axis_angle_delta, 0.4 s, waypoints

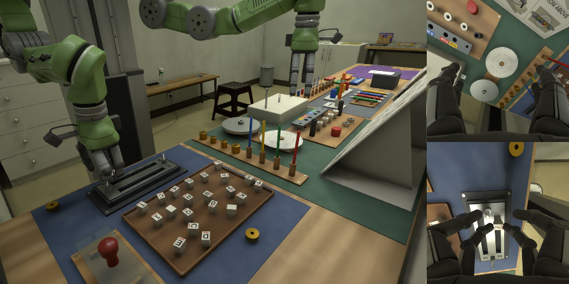R 317 -166 857, -10 -1 -99, -99 -10 10, 46, tips 18 -31 131, 18 31 130, -18 16 149, -18 -15 149. L 465 364 996, 0 0 -100, 57 -82 0, 126, tips 18 74 147, 18 -74 147, -18 -74 147, -18 74 147. Base. Camera 842 -270 1172, -69 57 -45, 65 76 -3

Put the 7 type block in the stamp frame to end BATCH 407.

right position: 0.1 -0.1 -0.3; rotation: 0.82 -0.57 0.01 0.4; gripper: 4.6; thumb: 0.0 0.0 -0.1; index: 0.0 0.0 0.0; middle: 0.0 -0.6 -0.1; ring: 0.0 0.7 -0.1
left position: 0.0 0.0 0.0; rotation: -0.97 -0.23 0.00 0.1
base: 0.0 0.0 0.0
